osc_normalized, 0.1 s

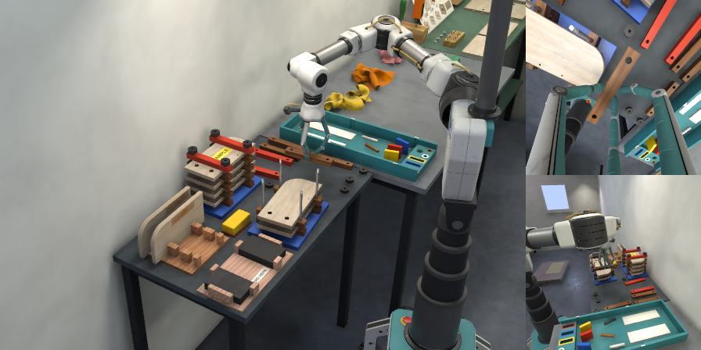R 487 -190 170, 0 0 -100, -26 -97 0, 20, tips 0 -23 199, 10 8 197, -10 8 197. Base. Camera 214 1744 1437, 18 -80 -57, -98 -22 0

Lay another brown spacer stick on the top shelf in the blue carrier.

[0.019, 0.092, 0.064, -0.005, -0.002, 0.008, 0.95, 0.000, 0.000, 0.000, 0.000, 0.000, 0.000, 0.000, 0.000, 0.000, 0.000, 0.000, 0.000]
